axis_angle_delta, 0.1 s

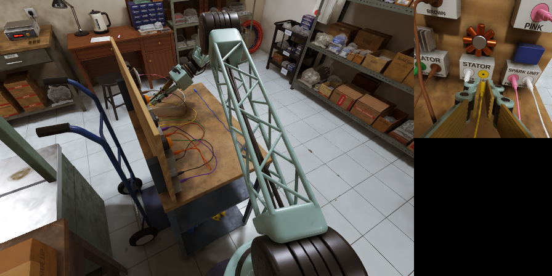R 1009 20 925, 0 87 -50, 100 0 0, 10. Camera 51 173 1585, 61 -31 -73, -46 -89 0

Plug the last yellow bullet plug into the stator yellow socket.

position: -0.1 0.9 -0.1; rotation: -0.09 0.03 1.00 0.5; gripper: 0.0
